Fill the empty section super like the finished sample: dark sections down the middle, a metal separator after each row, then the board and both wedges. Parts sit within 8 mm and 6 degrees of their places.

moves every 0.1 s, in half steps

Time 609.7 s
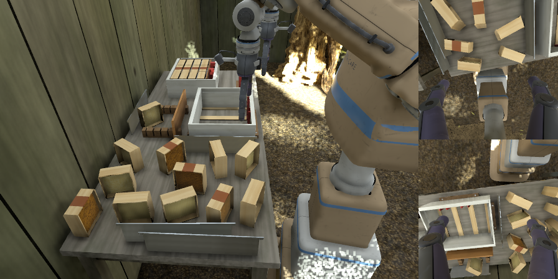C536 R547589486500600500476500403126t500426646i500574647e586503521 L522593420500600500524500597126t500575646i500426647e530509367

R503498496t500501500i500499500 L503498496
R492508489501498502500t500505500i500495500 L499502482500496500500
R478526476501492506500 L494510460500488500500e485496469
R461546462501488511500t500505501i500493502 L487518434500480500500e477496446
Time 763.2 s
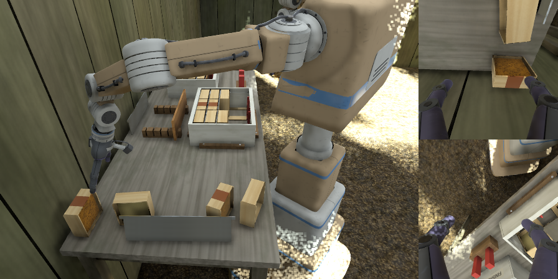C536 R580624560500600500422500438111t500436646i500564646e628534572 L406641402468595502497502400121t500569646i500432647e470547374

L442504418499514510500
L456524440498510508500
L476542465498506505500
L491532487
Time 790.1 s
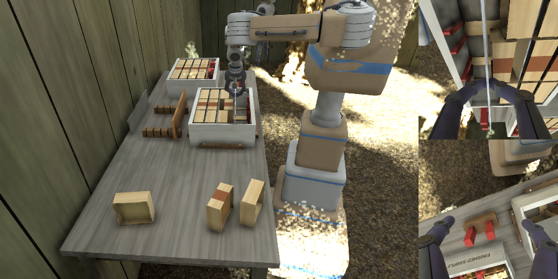C536 R563624596500600500453500412111t500436646i500564646e602534626 L523642530504595532400501509000t500507645i500493646e523552457

L502536504489500504500
L504526507491500516500
L504518503497498529500
L504510500501498536500
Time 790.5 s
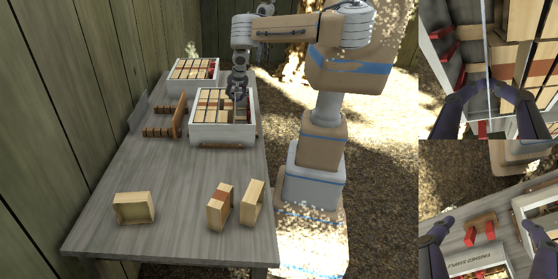C536 R563624597500600500453500412111t500436646i500564646e602534626 L523648532490596527401487508000t500507645i500493646e527555464

L504512498500500538500
L504524498500500534500
L504534500502500529500
L504538498502500520500
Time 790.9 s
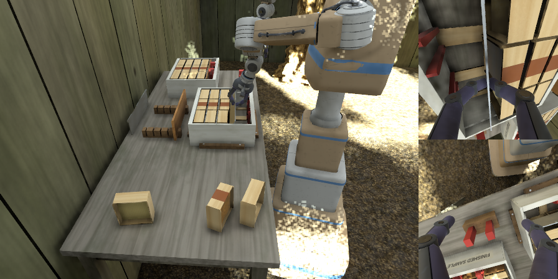C536 R563624596500600500453500412111t500436646i500564646e602534626 L523653532470591528406467509000t500507645i500493646e530559469

L501536497501500511500
L501522497t500485492i500521489
L503506496
hold
hold
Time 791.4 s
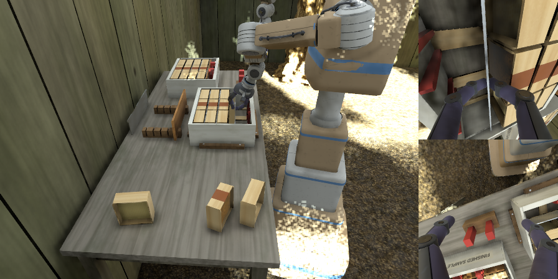C536 R563624596500600500453500412111t500436646i500564646e602534626 L523659532466590528408462508000t500507645i500493646e532563470

Lt500492496i500511495
Lt500501500i500501500
Lt500502500i500498500
Lt500504500i500496500
